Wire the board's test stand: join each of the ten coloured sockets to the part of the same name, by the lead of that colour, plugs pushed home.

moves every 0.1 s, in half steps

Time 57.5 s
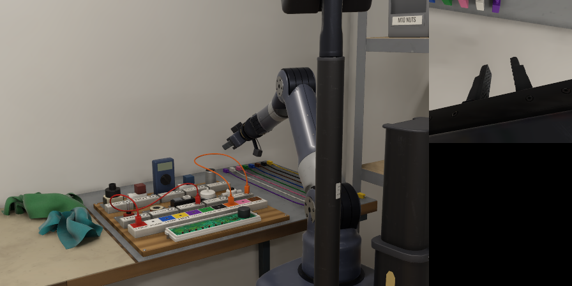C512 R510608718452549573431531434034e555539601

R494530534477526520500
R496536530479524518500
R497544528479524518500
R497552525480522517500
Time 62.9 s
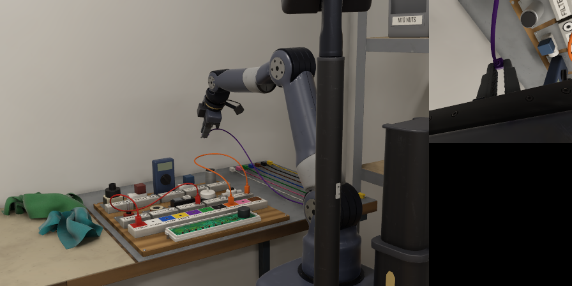C512 R489587674473582550509554416013e549523573

R470490408504466462500
R470490408504464462500
R469490407504464462500
R470492408506464463500
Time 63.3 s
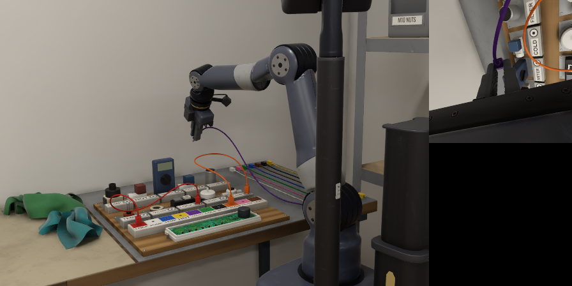C512 R481585652486587548550548428013e548520564

R469492404506464463500
R469496404504466462500
R467500400504464462500
R466506398506464463500
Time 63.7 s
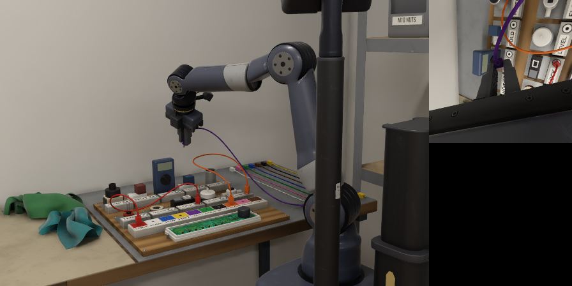C512 R473585631498587550579532447013e546519557

R469514398504466465500
R467524400504468465500
R469538407504470467500
R470554414503472472500
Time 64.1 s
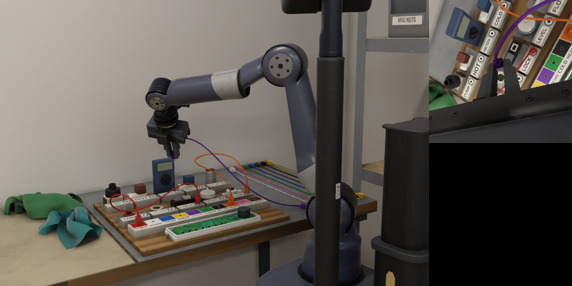C512 R466591609507584554595511469013e541520551

R477572429503476475500
R484586448503480480500
R490598470501488487500
R497596489
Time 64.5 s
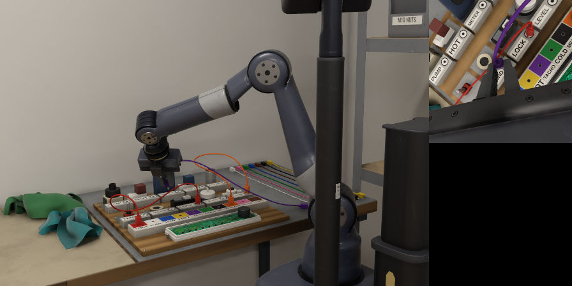C512 R463610599512582557598499481013e532523550

R503578500
R508550506
R511526508
R510506510
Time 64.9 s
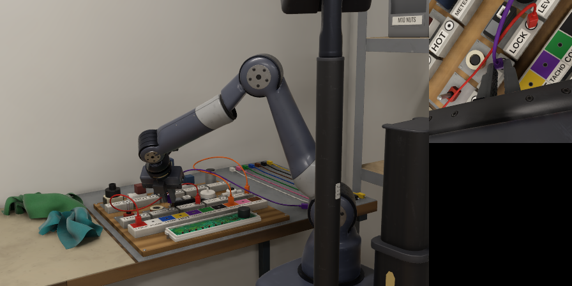C512 R464620600511582556598499481013e528526551

R506498506
hold
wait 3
R504498501
hold
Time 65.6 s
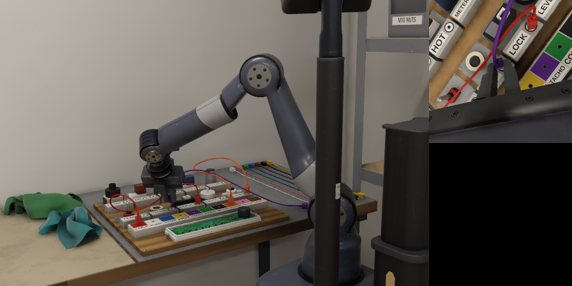C512 R464620601511582556598500481013e528525551

hold
hold
R501508501
R501518501
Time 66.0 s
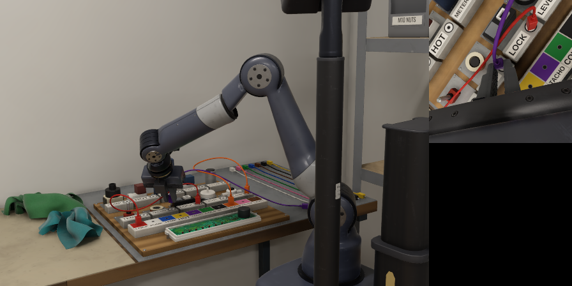C512 R464620601511582556598500481013e528525551

R503518500
R503514500
R501514501
R501516501
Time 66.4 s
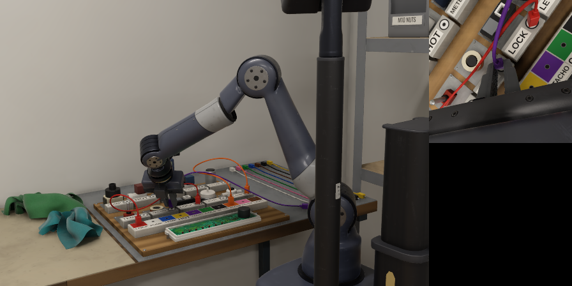C512 R465624601511582557598500481013e526526552

hold
R503510500
hold
hold
R503516500
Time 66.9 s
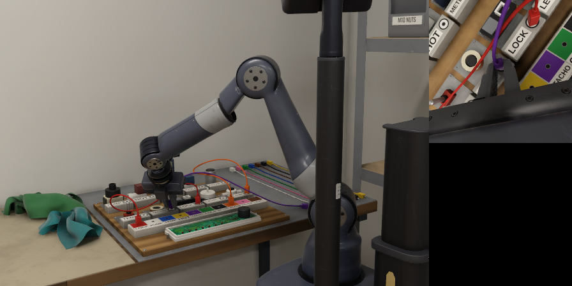C512 R464624601511581557598500481013e526527552

R503520500
R503524500
R503524500
hold
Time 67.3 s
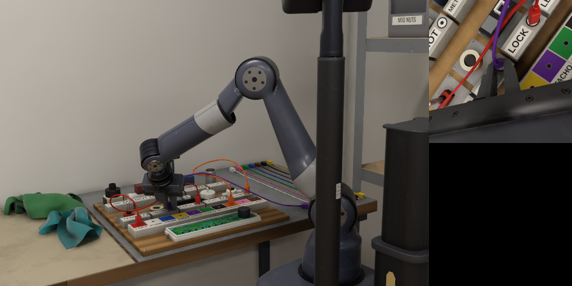C512 R464626601511581558598500481013e525527552

hold
R503512500
R503502500494500500510
R503500500
hold
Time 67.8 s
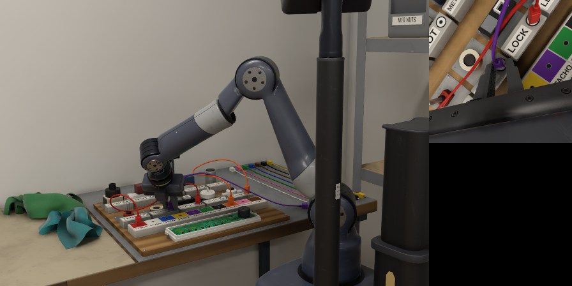C512 R465626601511582557598500481019e525527552

R503498500
hold
hold
R501484490
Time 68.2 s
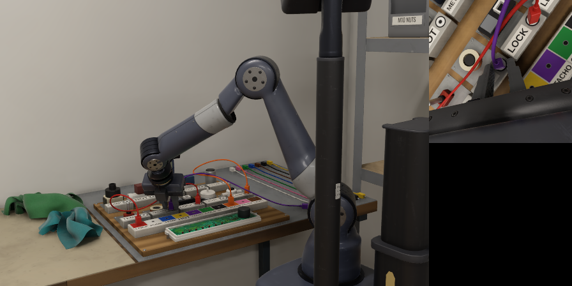C512 R465626601511582556598499481023e525527552

R497464480499498501500
R497434477490494501500
R500414480480488503500
R510402490470480504500
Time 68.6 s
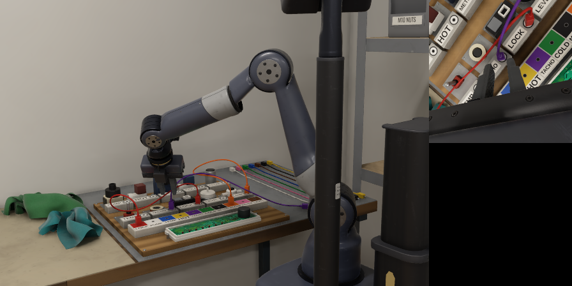C512 R464613597508586550599500486023e533523550

R521406499463474503511
R547422510462470501500
R571444514463468500500
R588464517466466497500
